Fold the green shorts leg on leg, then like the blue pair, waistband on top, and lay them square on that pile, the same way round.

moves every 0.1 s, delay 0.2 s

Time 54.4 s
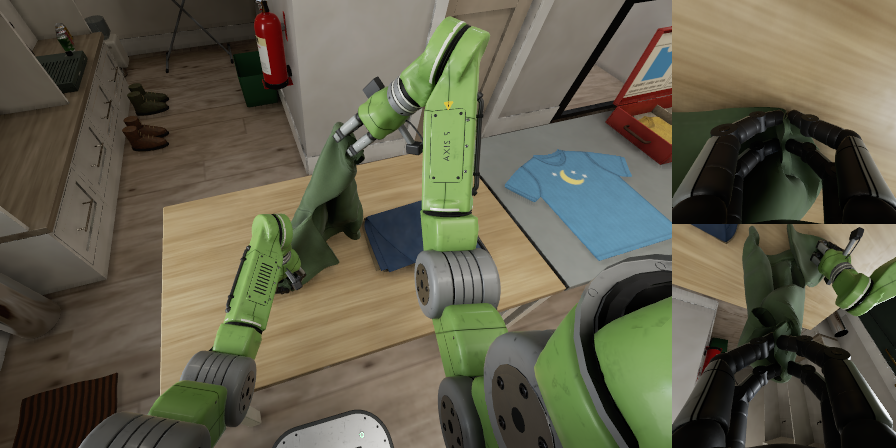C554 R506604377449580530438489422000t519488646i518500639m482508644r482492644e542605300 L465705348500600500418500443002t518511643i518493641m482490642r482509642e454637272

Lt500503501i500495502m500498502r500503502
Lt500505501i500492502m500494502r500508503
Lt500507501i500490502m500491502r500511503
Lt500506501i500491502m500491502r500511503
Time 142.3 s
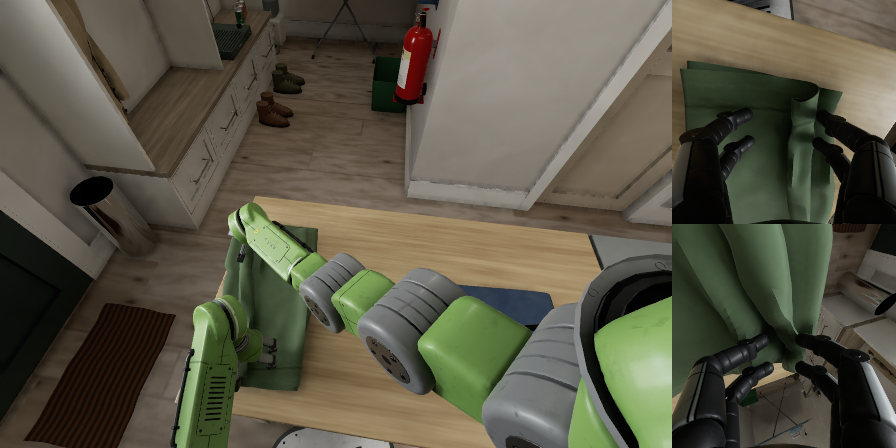C554 R436698387475584548406467510026t518477645i518519644m482519644r482481644e501619303 L449701298500600499400500493071t518544647i518457647m482456647r482543647e449642221

Ri500501501m500501501
Rm500501501r500499501
R502499499i500501501
Rm500501501 L502499499
R502498499
R502498499
Ri500501500 L501500499
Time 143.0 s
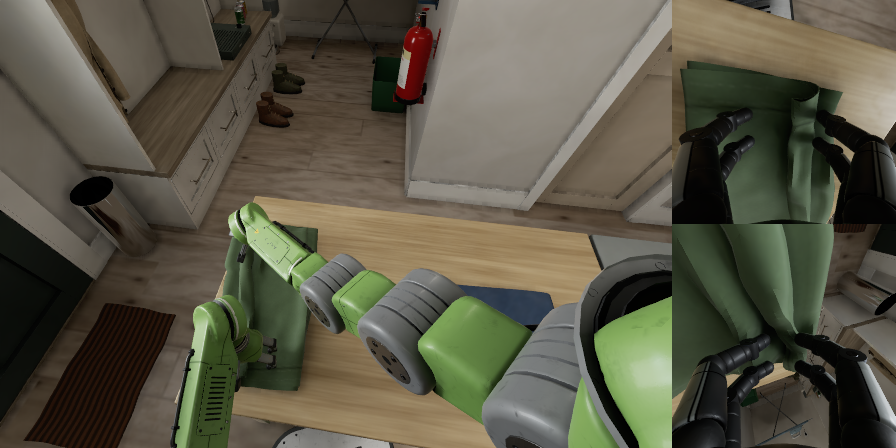C554 R436698387475584548406467510026t518478646i518520646m482520646r482480646e501619303 L449701298500600499400500493071t518544647i518457647m482456647r482543647e449642221

Rr500499500
hold
R500499499m500501500 L500499500
R498499498 L498500500
R496499497501499500500 L495500501500500501500
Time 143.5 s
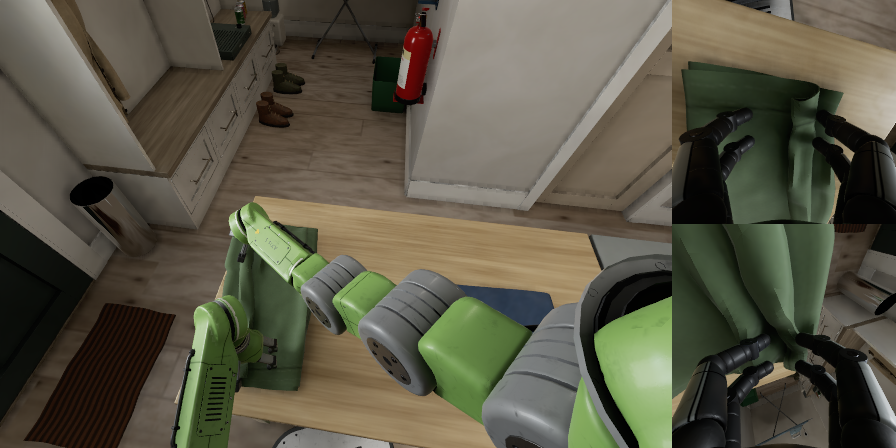C554 R436698387475584548406467510027t518478646i518521646m482521646r482479646e501619303 L450701297500600499400500493071t518544647i518457647m482456647r482543647e449642221

R495499496502498500500 L492500501501500502500
R494499495502498500500 L490500502
R493498495502498500500t500497501i500505501m500504501r500496501 L489500502500500502500
R492498495502498500500t500491501i500510501m500510501r500490501 L488500502
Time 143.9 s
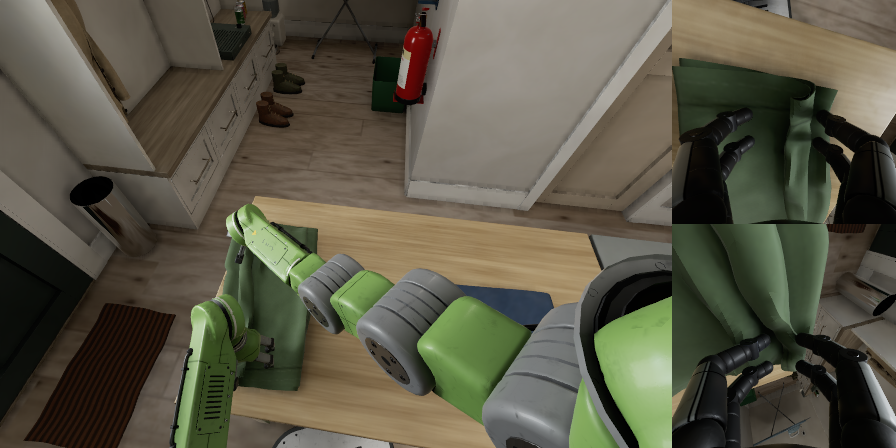C554 R434698386475584549406467509027t518478646i518521646m482521646r482479646e500619302 L447701298499600500400499493071t518544647i518457647m482456647r482543647e449642221

R492498494502497500500m500509500 L488500502501500502500
R492499494502497500500i500506500r500494500 L488500502
R492499494502498501500 L488500502501500502500
R492498495503498501500 L488499502
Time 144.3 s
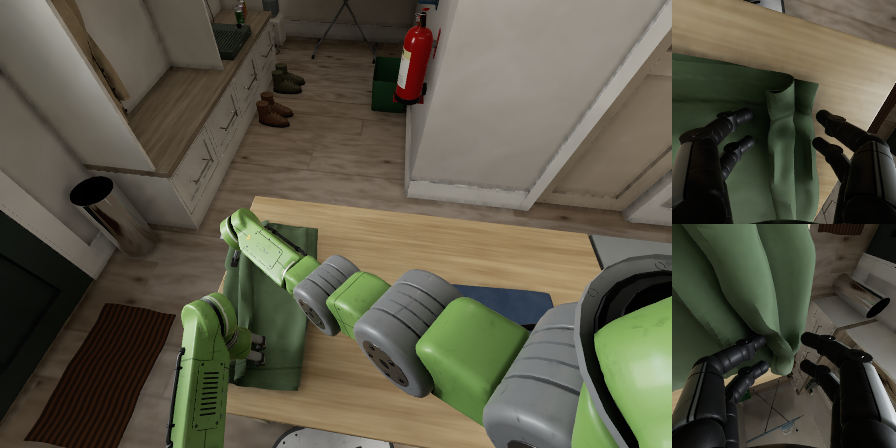C554 R431697384473582550406467504042t518471647i518528647m482529647r482471647e499618301 L442701299497600500400497493071t518544647i518457647m482456647r482543647e450642222

R492498495503498500500 L489499502500500503500
R492498494502498500500 L488499502500500503500
R492498494502498500500 L488499503501500503500
R492498494502498500500 L488499503501499503500
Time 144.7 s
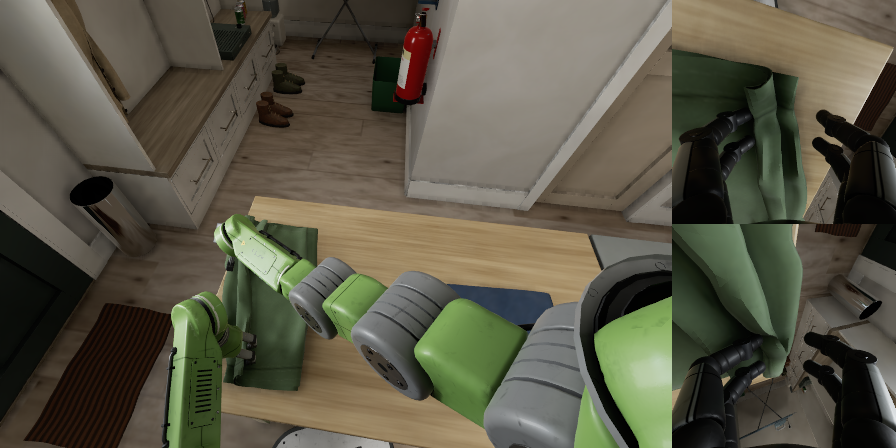C554 R426697382471580552406466500046t518469647i518531647m482531646r482469647e497617300 L436701301494600501400494493071t518544647i518457647m482456647r482543647e450643223

R492498494502498501500 L488499502501500503500
R493499493502498501500 L488499502500500503500
R493499493502498500500t501500500 L488499502500500503500
R493498494502498500500 L489499502501500503500
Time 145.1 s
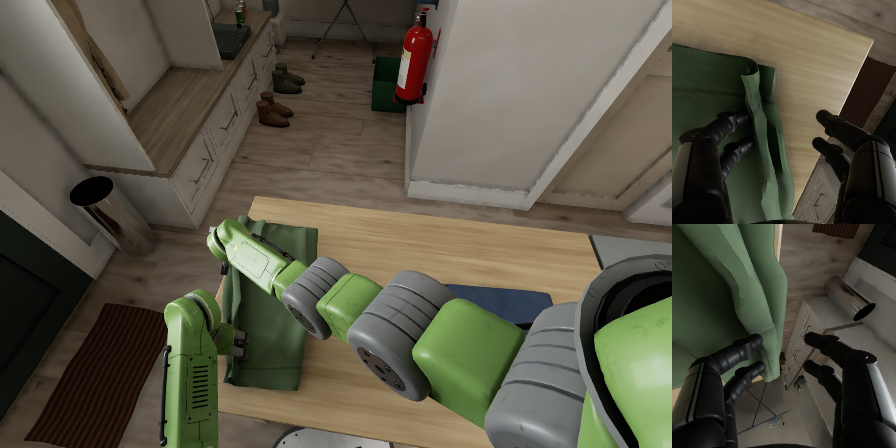C554 R422697380469579554406466496046t518469647i518531647m482531646r482469647e495616299 L430701302491600502401491493071t518544647i518457647m482456647r482543647e450643225

R493498495502498500500 L490498502501500503500
R495499495 L492498502
R497498496501499500500 L494499501
R499498497 L497499500500500501500
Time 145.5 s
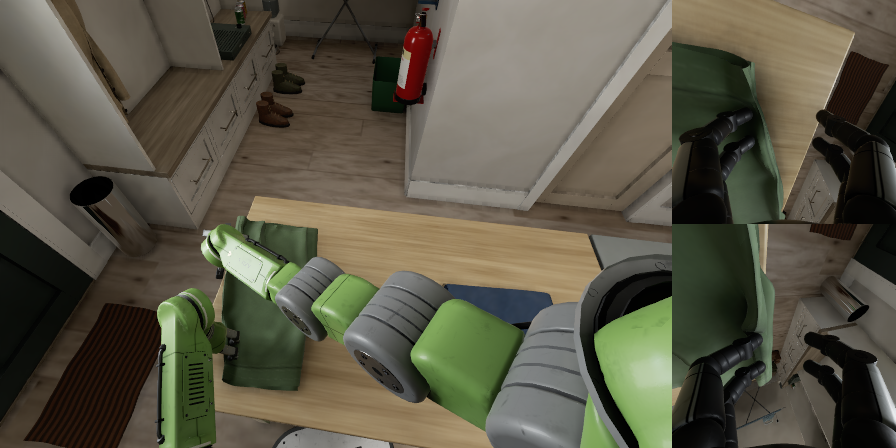C554 R419697378468577555406466493046t519469647i518531647m482531646r482469647e492614299 L425701303487599503401487493071t518544647i518457647m482456647r482543647e450643226

hold
hold
hold
hold
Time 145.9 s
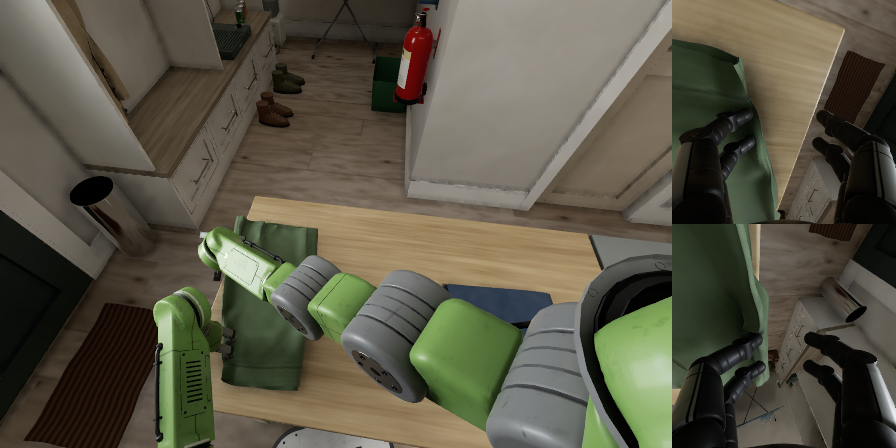C554 R417697377468577555406467491046t519469647i518531647m482531646r482469647e491613299 L423701304486599503401486493071t518544647i518457647m482456647r482543647e450643227

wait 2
R502492499501499500500 L500492501500502500500
R502484498 L499484502500504499500
R504477496501499500500 L499477503499506498500
R506472495501498499500 L498473504498507498500
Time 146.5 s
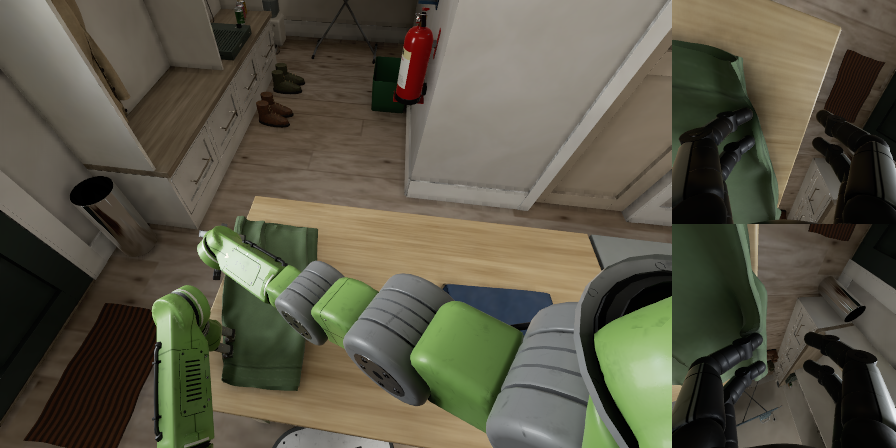C554 R417695377467576556406467490046t519469647i518531647m482531646r482469647e493616297 L423698304486599503401486495071t518544647i518457647m482456647r482543647e450643227

R509476494499495497500 L497475507498510497500
R510480494498493494500t499497500i500503500m500503500r500497500 L496480509499512497500t500498500i500503500m500503500r500497500
R514483494497492492500t499493500i500507500m500507500r500493500 L494484511499513498500t500495500i500505500m500505500r500495500
R519485492496490491500 L493485513498513499500r500495500
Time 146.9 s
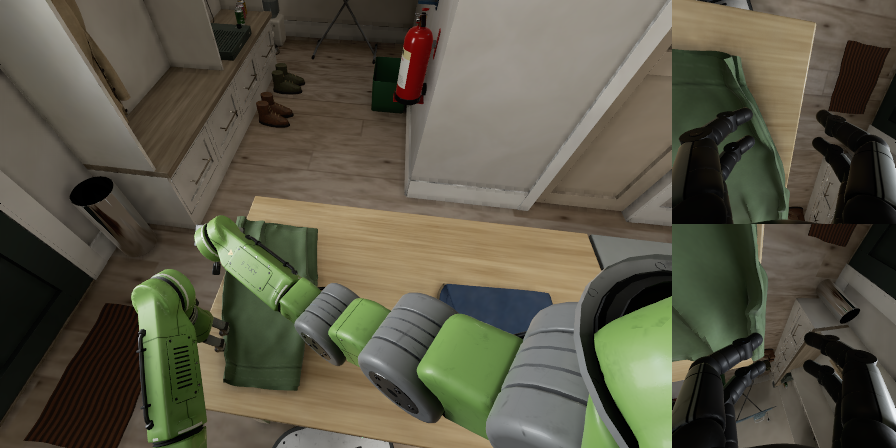C554 R420684375467578553406469486046t519469647i518531647m482531646r482469647e499625293 L421688307490600503401490508071t518543647i518457647m482456647r482543647e449641232

R524486490495489490500t500496500 L491486515498513499500t500496499i500506499m500506499r500494499
R527487490495490490500 L491487516499513498500t500487498i500519497m500519497r500481497
R530488490495490490500 L491488516499514498500t500499500i500501500m500501500r500500501
R532490489495489489500 L491489517499514499500i500495501m500496501r500505501
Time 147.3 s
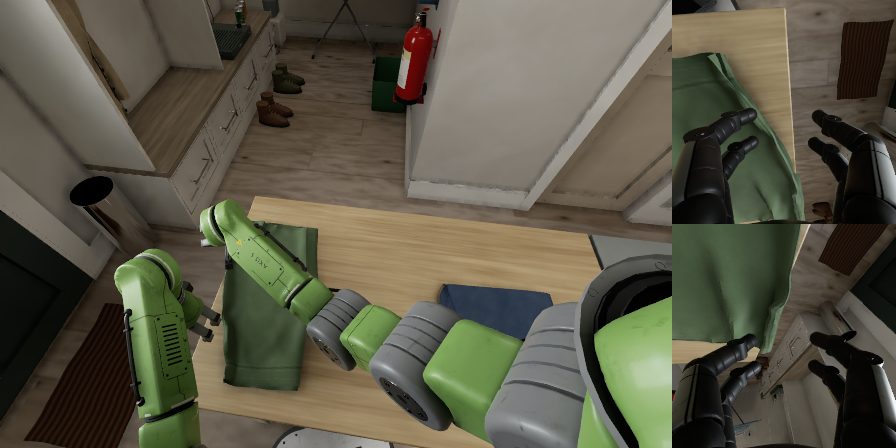C554 R428678371470585544406481473059t518462647i518537647m482537646r482463647e504628292 L417682313494600502404493528059t518538647i518463646m482463646r482537646e447638239

R533492489495490489500 L492491517499513499500m500491501r500509501
R533493489495490489500 L493492517500513499500
R532494489495490489500 L494494517500513498500
R531496488495490489500 L495494517499514498500
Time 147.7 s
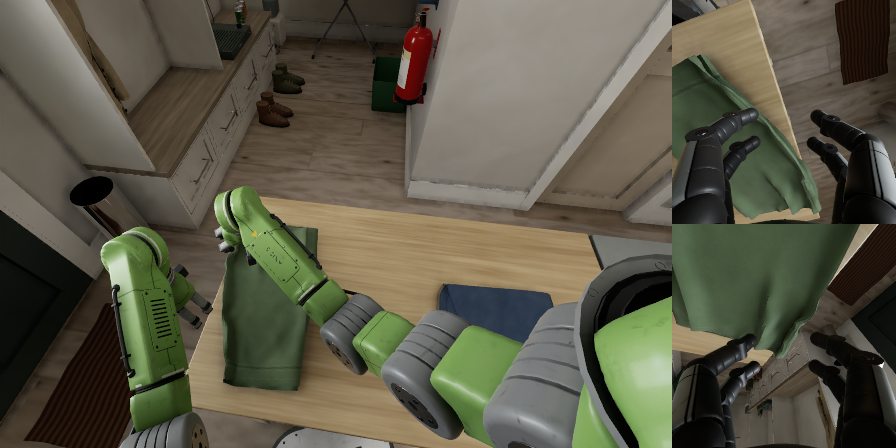C554 R442674366477591534409492459059t518462647i518537647m482538646r482462647e509631291 L413678320497600501412497547059t518537647i518463647m482463647r482537647e443635248

R529497489495490490500 L497495515499514499500
R527498490495489491500 L499496514500513499500
R525500490496488493500 L500497513500514500500
R524501490497488495500 L501498513500515500500
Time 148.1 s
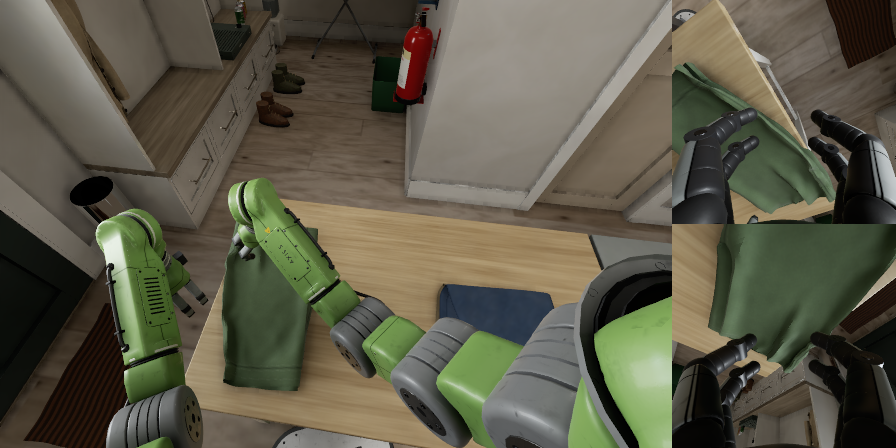C554 R454672361486596525416502446059t518462647i518537647m482538646r482462647e513633290 L411676328499600500423500564060t518537647i518462647m482462647r482538647e439631257

R524500490497487496500 L502498512501515500500
R524500490497487496500e509506497 L502498512501514500500
R523501490497488496500e508506497 L502498512500515501500
R522501490497488496500e508505497 L501498512500515501500
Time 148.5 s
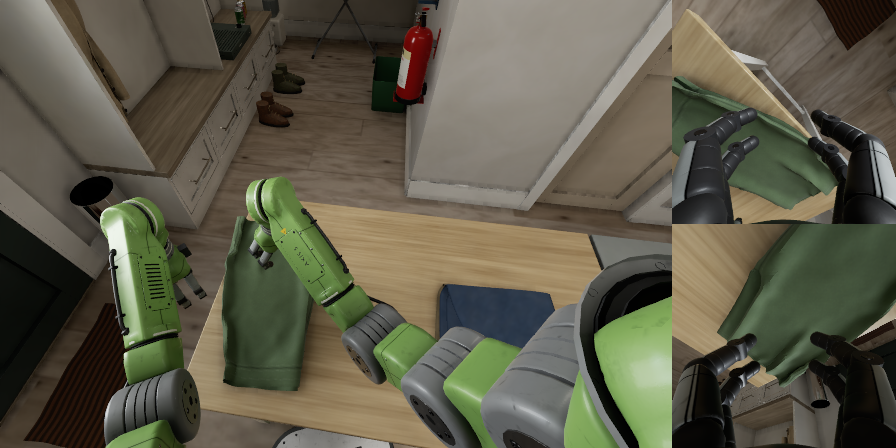C554 R464672356488598518428504430059t518462647i518537647m482538646r482462647e518635288 L411676333500600500440500580060t518537647i518462647m482462647r482538647e438629262

R522501491497487496500e508503496 L501497513501515500500
R521501490497487496500e508503496 L502498512501515500500
R521501490497487496500e507503496 L502498512500515500500
R521502490497488496500e508502497 L502499511500514500500
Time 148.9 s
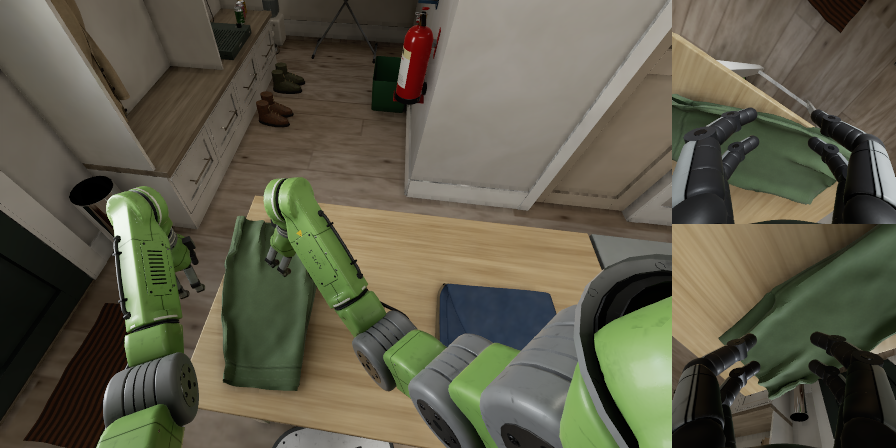C554 R474673352490599512443504418059t518462647i518537647m482538646r482462647e522637286 L411675339500600500459500591060t518537647i518462647m482462647r482538647e437627267

R520502490497488496500e507502496 L502498512501514500500
R520502490498487496500e507503496 L502499512501515500500
R519503489497487496500 L502498511501515500500
R518504490497488497500 L503498511500515500500
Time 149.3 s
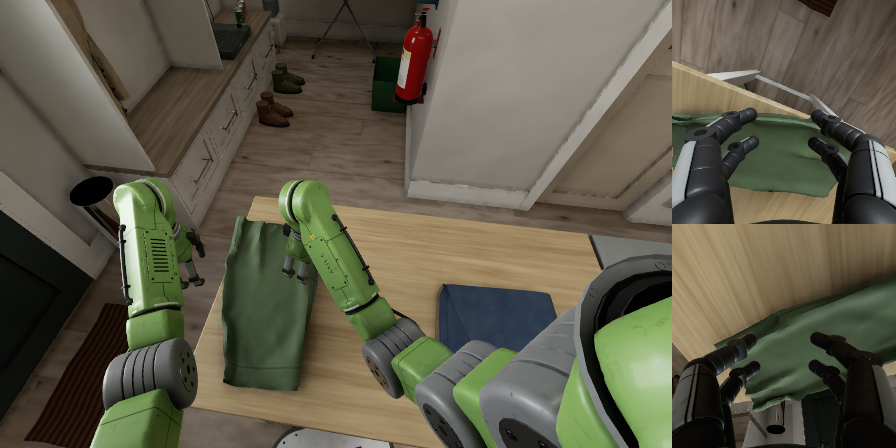C554 R482674347494600507460504408059t518462647i518537647m482538646r482462647e526639283 L412675345500600500481500598060t518537647i518462647m482462647r482538647e436624272

R517504491497489497500 L503499510500513500500
R515504491498490497500 L502499509501512501500
R511503493499492497500 L502499506501509501500
R508502495499494498500 L502499504500507500500
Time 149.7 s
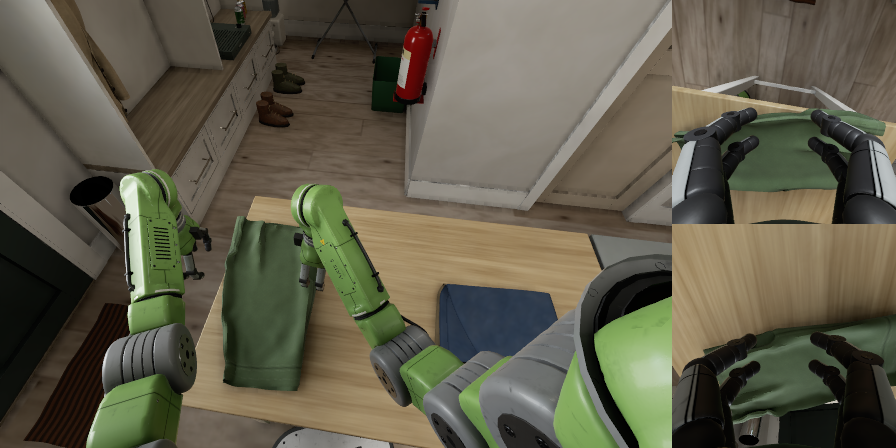C554 R490675343497600502477501403059t518462647i518537647m482538646r482462647e529640281 L413675350500600500502500600060t518537647i518462647m482462647r482538647e435621276

R505501497499497499500
hold
L500499499
hold
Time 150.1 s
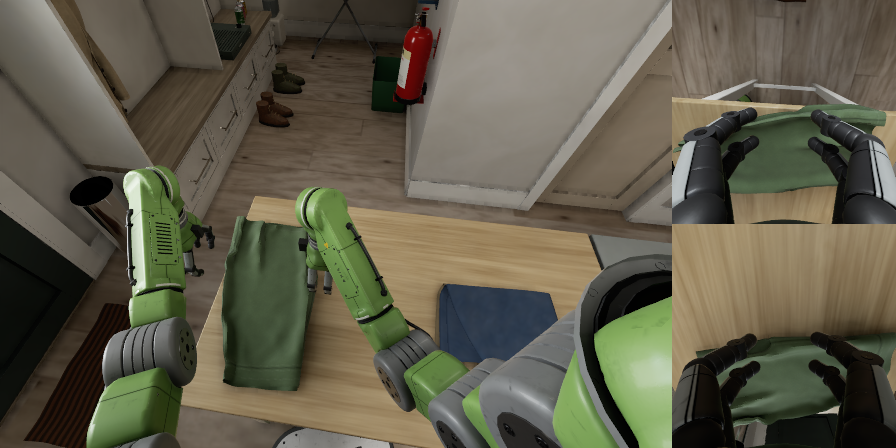C554 R493676342499600501485500401059t518462647i518537647m482538646r482462647e530640279 L413675352500600500510500599060t518537647i518462647m482462647r482538647e435620278

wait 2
R495501500t500498500i500503500m500502500r500498500 L506502498t500503500i500498500m500498500r500502500
R489503501500499500500 L512505498
R483506502i500502500m500502500r500498500 L518509497500501500500
R479510502 L521512497
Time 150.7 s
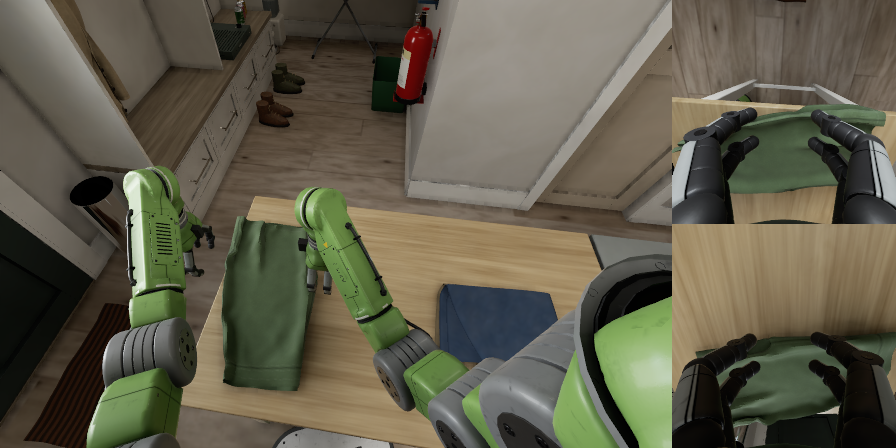C554 R492677342500600500484500401060t518462647i518538647m482538646r482462647e530640279 L414675352500600500510500599061t518538647i518462647m482462647r482538647e435621278

R478513502500499500500 L522515497501501500500
R479515502 L521517496501501500500
R482517502 L518519497500501500500
R486518501500499500500 L515519498500501500500
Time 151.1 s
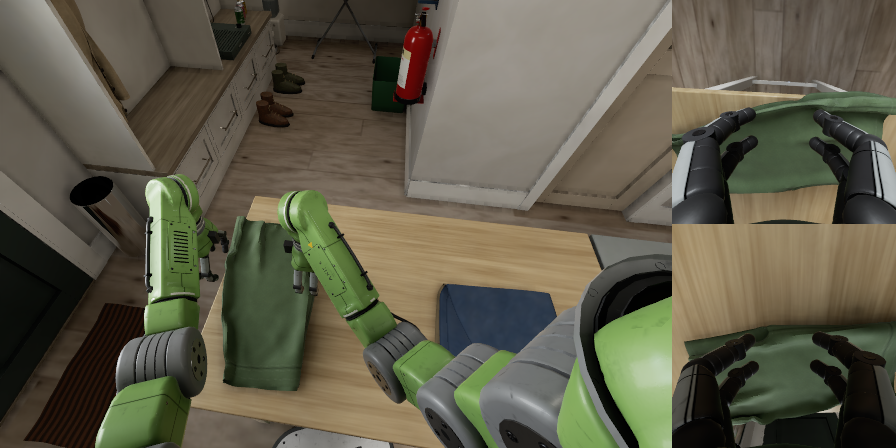C554 R483681343500600500486500401063t518460647i518540647m482540646r482461647e526640282 L422680351500600500511500599064t518540647i518460647m482460647r482540647e439624275

R490519501 L512521498
R493521501 L509523499
R495523500501500501500 L507523499
R497523499 L505522499
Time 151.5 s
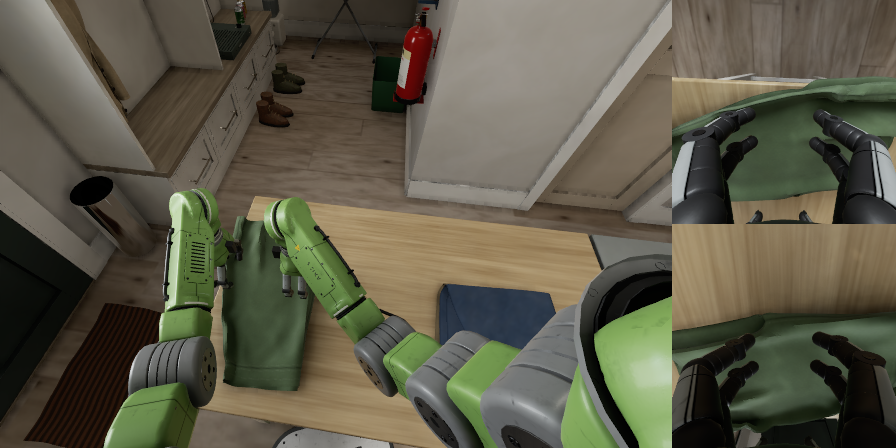C554 R477690344501600499487499401063t518460647i518540647m482540646r482460647e522639284 L429690350499600500513500599064t518540647i518460647m482460646r482540647e442627274

R499518499 L503518499
R500513499 L501513499
R501507499 L500506499
R501502499
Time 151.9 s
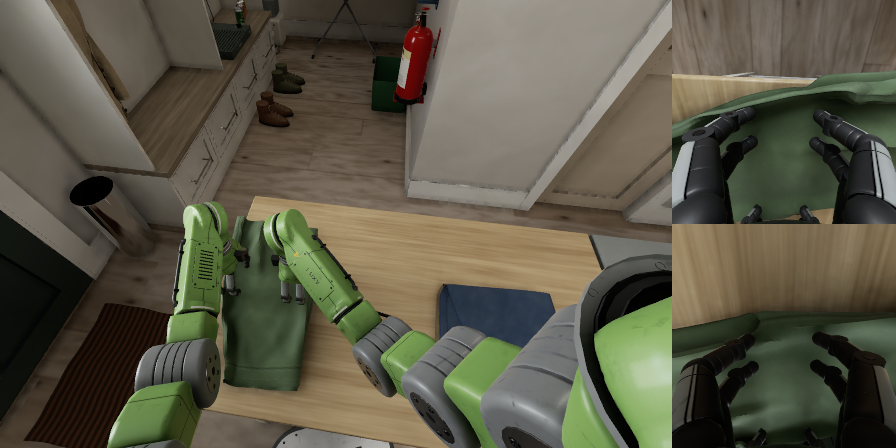C554 R475699345501600499487500401063t518460647i518540647m482540646r482460647e522640284 L431699350500600500513500599064t518540647i518460647m482460646r482540647e443629274

hold
hold
L501500499
R500501499 L501501499
R501502499 L501502499
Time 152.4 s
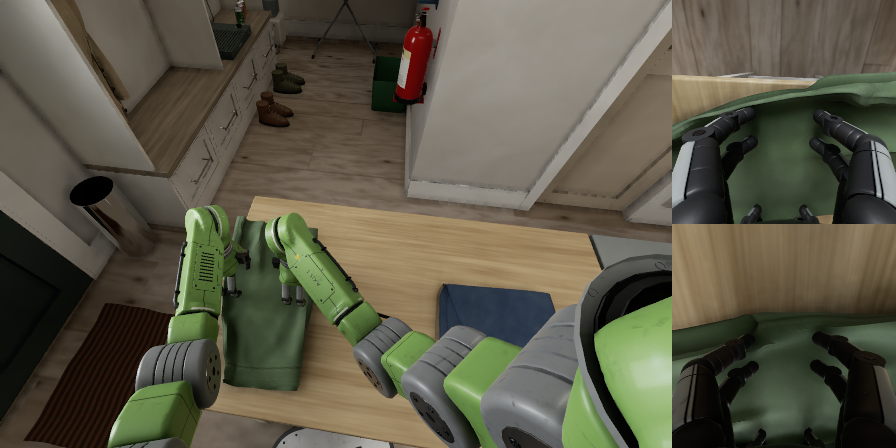C554 R475701345500600500487500401063t518460647i518540647m482540646r482460647e522640284 L431701350500600500513500599064t518540647i518460647m482460646r482540647e442630274

R501502499 L500502499
R501503499 L500502499
R500503500 L500502500
R501503500 L500503500
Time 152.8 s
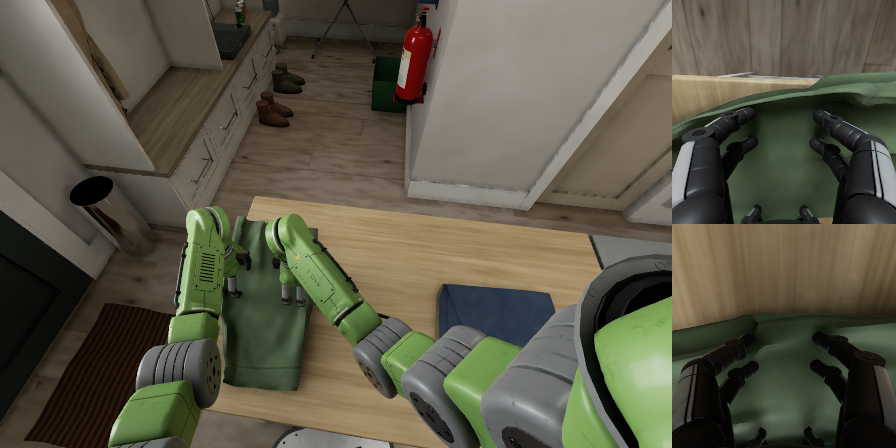C554 R475702344500600500487500401063t518460647i518540647m482540646r482460647e522640284 L431702350500600500513500599064t518540647i518460647m482460646r482540647e442630274

R501502499 L501503499
R501503499 L501503499
R500503499 L501503499
R501503499 L500503499
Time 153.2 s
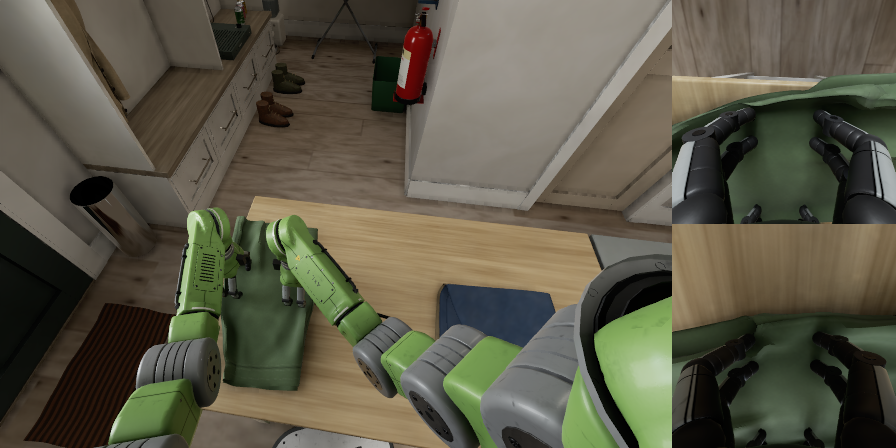C554 R475704345500600500487500401064t518460647i518540647m482540646r482460647e522640284 L431704351500600500513500599064t518540647i518460647m482460646r482540647e442630275

R501504499 L500505499
R500499500 L501499499
R501499499 Lr500501500
Lt501500500
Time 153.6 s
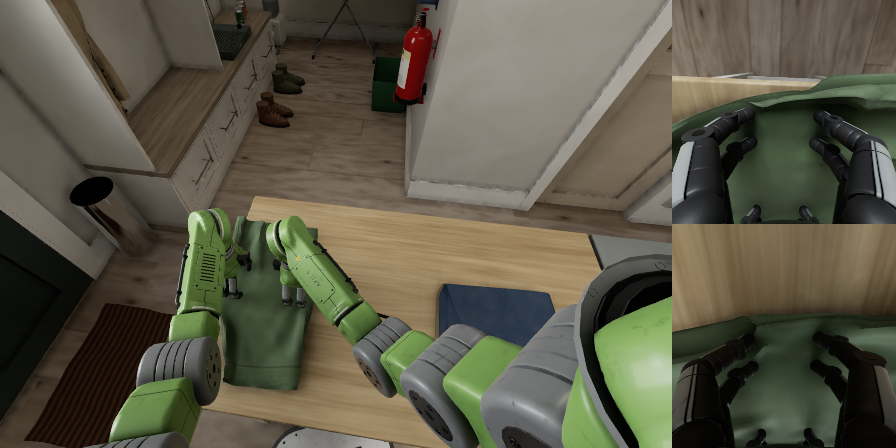C554 R474704345500600500487500401064t518460647i518540646m482540646r482460646e522640285 L430704351500600500513500599064t518540647i518460646m482460646r482539646e442630276

R500500499r500499500 L500500499
hold
hold
hold
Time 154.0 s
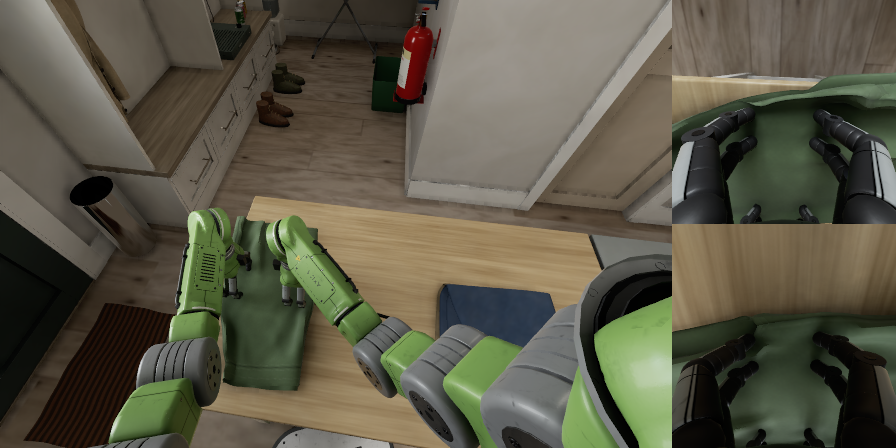C554 R475704345500600500487500401064t518460647i518540647m482540646r482460646e522640284 L431704351500600500513500599065t519540647i518460647m482460646r482540646e442630275

hold
Rm500501501 L500501499
R501502499 L500502499
R501503499 L500503499t499500500
R501503499
Rm500501500r500499501 L500503499
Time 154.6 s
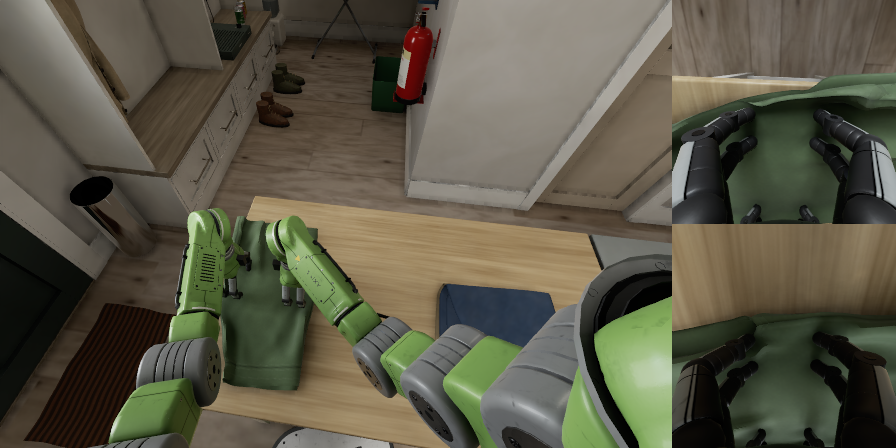C554 R474704345500600500487500401064t518460647i518540647m482540647r482460646e522640284 L431704351500600500513500599064t519540647i518460647m482460646r482540646e442630275

R501504499 L500504499r500501501
Rt500503500i500497500m500498500r500503500 Lt500497500i500503500m500503501r500498501
R501504499t500507499i500490499m500490499r500510499 Lt500492499i500512499m500512499r500489499
Rt500516497i500477496m500477496r500523496 Lt500482497i500526495m500526495r500475495
Rt500522494i500468491m500467491r500532491 Lt500475493i500536489m500536489r500464489
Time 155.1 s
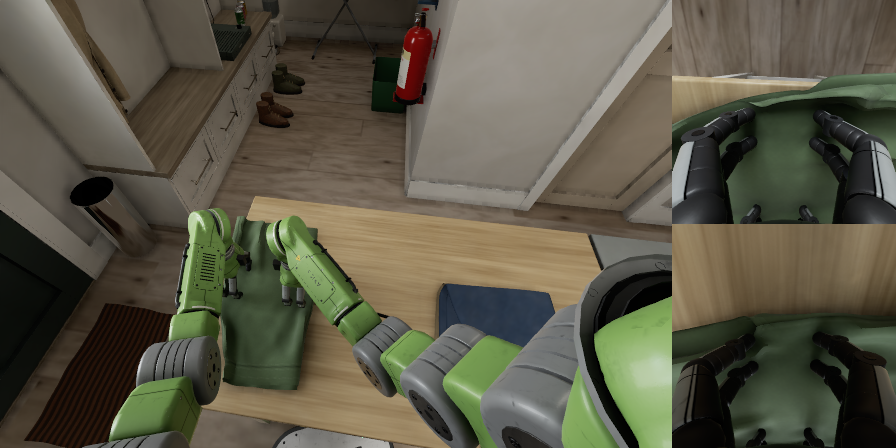C554 R474704345500600500487500401063t518461647i518540646m482539647r482460647e522640285 L430704351500600500513500599064t518540647i518460646m482460646r482539647e442630276

Rt500518496i500474493m500475493r500525493 L501504499t500480495i500526492m500527492r500473492
R501502499t500509499i500489498m500489498r500511498 Lt500490498i500511498m500511498r500489498
R501501499t500503502i500500503m500500503r500500503 L501501498t500498502i500499504m500500503r500499503
R501502498t500500502i500504504m500503503r500497503 L501502497t500501503i500495505m500498504r500502503
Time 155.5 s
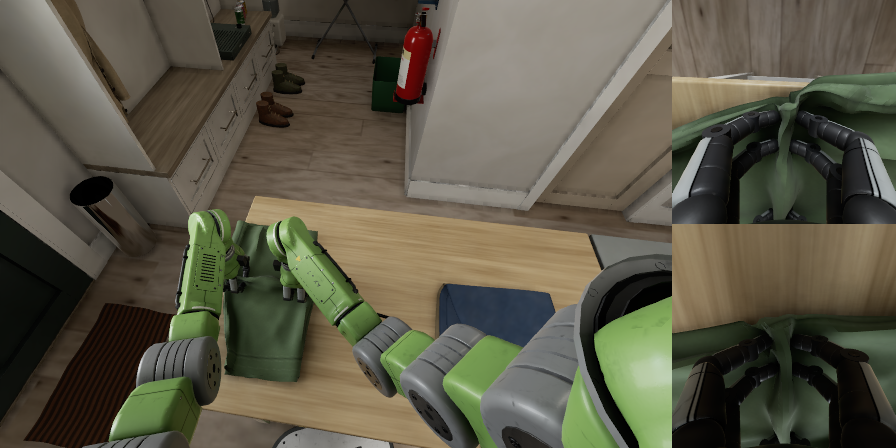C554 R475705345500600500487500401014t518482642i518512640m482512640r482487640e522640284 L431705351500600500513500599009t518516641i518491639m482490639r482510640e442630275

R501503498t500499502i500504504m500504503r500496503 Lt500502503i500494504m500496504r500503503
L500504498r500503502
R501504499i500504502m500503502r500497502 L500505499m500496502
Rt500496501i500508502m500507502r500493502 Lt500505501i500493502m500492502r500507502
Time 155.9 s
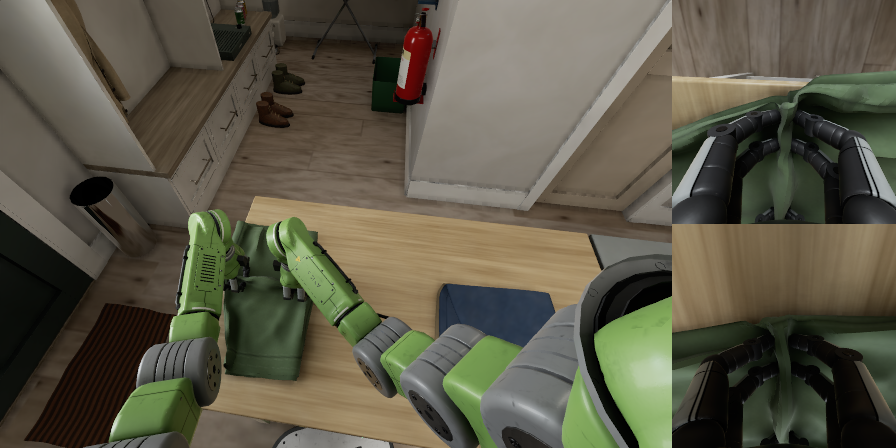C554 R474705345500600500487500401014t518483645i518513643m482513643r482487643e522640285 L430705351500600501513499599012t518516644i518488643m482488643r482512643e442630276

R501505499t500490502i500514503m500514503r500487503 Lt500512502i500486503m500486503r500514503
Rt500487502i500517503m500517503r500484503 Lt500515502i500483503m500483503r500517503
Rt500487501i500516502m500516502r500484502 L501504497t500514502i500483502m500484502r500517502
R502505498t500490501i500515502m500515502r500486502 Lt500511501i500485502m500485502r500515502
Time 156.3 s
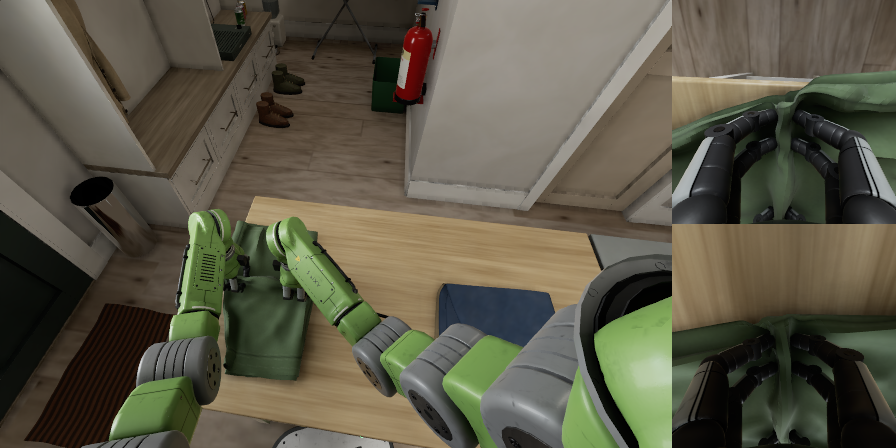C554 R474705346500600500487500401020t518480645i518516644m482517644r482483644e522640285 L430705352500600501513499599019t518518645i518484644m482483644r482516645e442630276

R502505498t500493501i500514502m500513502r500487502 Lt500508501i500487501m500487502r500513501
R502504498t500495501i500512502m500512502r500488502 Lt501506501i500489501m500488502r500511501
Rt500502500i500503501m500502501r500497501 Lt500498500i500498501m500497501r500501501
Rt500508498i500490498m500489498r500511498 Lt500492498i500511498m500510498r500488498
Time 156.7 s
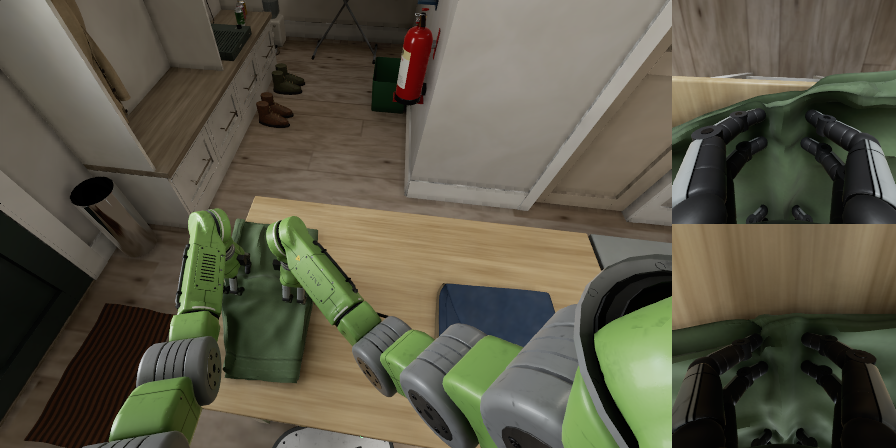C554 R474705346500600500487500401044t518468646i518528645m482529646r482472645e522640285 L430704352500600501513499599046t518532646i518471646m482472646r482530646e442630276

Rt500521494i500471491m500471491r500529491 Lt500478493i500531490m500529490r500469490
R501504498t500531488i500457481m500457480r500543480 L500505497t500467487i500546479m500544479r500455478
Rt500530487i500461479m500460479r500540479 Lt500469487i500541478m500540478r500459478
R501501500t500517494i500479491m500477490r500524490 L500501499t500483494i500522490m500525489r500474488
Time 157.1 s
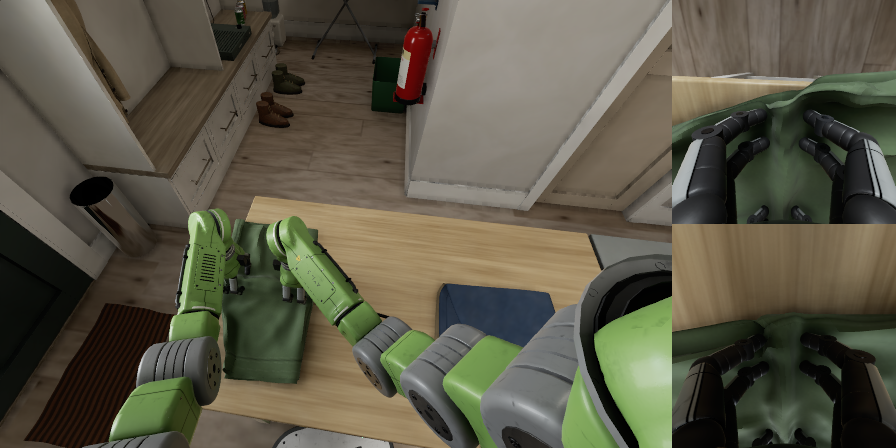C554 R474705345500600500487500401029t518476645i518521644m482521644r482479644e522640285 L430705351500600501513499599029t518524644i518479643m482481643r482521644e442630276

R501502499t500510498i500487497m500485496r500517495 L500502498t500489497i500514496m500517494r500482494
R501503499t500504500i500494500m500492499r500509499 Lt500494499i500508499m500510498r500489498
Rt500502501i500497501m500495500r500506500 Lt500498501i500503501m500505500r500494500
Rt500501501i500500502m500498501r500503501 L500505499t500499501i500499502m500502501r500497501
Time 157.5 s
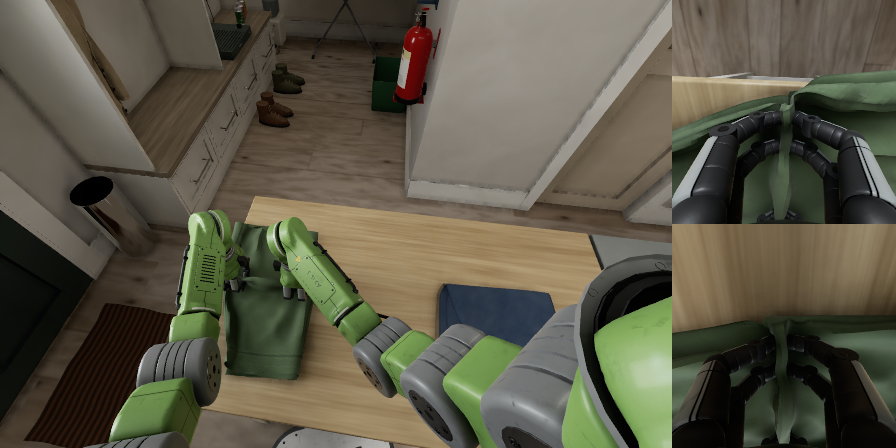C554 R474705345500600500487500401004t518488643i518507641m482509642r482490642e522640284 L430705351500600501513499599003t518512642i518493640m482492641r482510642e442630275

Rt500500501i500501502m500500501r500501501 L500506499t500501501i500498502m500500501r500499501
R501505499t500499501i500502502m500500501r500500501 Lt500501501i500497502m500499502r500500501
Rm500500501 Lr500500501
R501504499t500497501i500505501m500504501r500497501 L500505498t500504502i500495502m500496502r500504502
Rt500493501i500509502m500509502r500492502 Lt500507502i500490502m500491502r500508502
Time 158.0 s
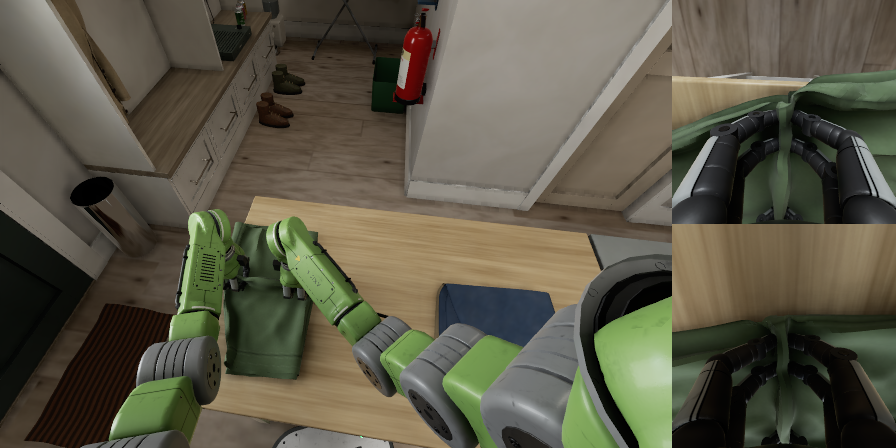C554 R474705346500600500487500401007t518487645i518510644m482510644r482490644e522640285 L430705352500600501513499599007t518513644i518491643m482490644r482511644e442630276

Rt500492501i500511502m500511502r500489502 Lt500509502i500488503m500488503r500511502
Rt500492502i500511503m500511503r500488503 Lt500509502i500489502m500488502r500511502
Rt500493502i500511503m500510503r500489503 Lt500508502i500490502m500489502r500511502
Rt500497501i500504502m500504502r500496502 L501505497t500503502i500497502m500497502r500503502
